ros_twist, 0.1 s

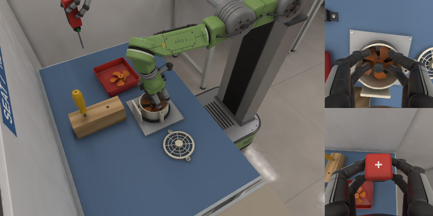R 724 -218 297, 70 6 -71, 8 -100 0, 35, tips 18 -26 146, 18 25 146, -18 25 146, -18 -26 146. L 555 136 67, -21 -1 -98, -8 100 0, 35, tips 18 25 146, 18 -25 147, -18 -26 147, -18 26 146. Base. Camera 818 650 747, -30 -54 -79, -88 48 1

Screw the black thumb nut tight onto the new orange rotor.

right_twist: {linear: {x: 0.000, y: 0.000, z: 0.000}, angular: {x: 0.00, y: 0.00, z: 0.00}}
right_gripper: {position: 0.020}
right_thumb: {thumb_x: 0.000, thumb_y: 0.000, thumb_z: 0.000}
right_index: {index_x: 0.000, index_y: 0.000, index_z: 0.000}
right_middle: {middle_x: 0.000, middle_y: 0.000, middle_z: 0.000}
right_ring: {ring_x: 0.000, ring_y: 0.000, ring_z: 0.000}
left_twist: {linear: {x: 0.015, y: -0.026, z: -0.002}, angular: {x: 0.09, y: 0.05, z: 2.11}}
left_gripper: {position: 0.035}
left_thumb: {thumb_x: 0.000, thumb_y: 0.000, thumb_z: 0.000}
left_index: {index_x: 0.000, index_y: 0.000, index_z: 0.000}
left_middle: {middle_x: 0.000, middle_y: 0.000, middle_z: 0.000}
left_ring: {ring_x: 0.000, ring_y: 0.000, ring_z: 0.000}
cmd_vel: {linear: {x: 0.000, y: 0.000}, angular: {z: 0.00}}
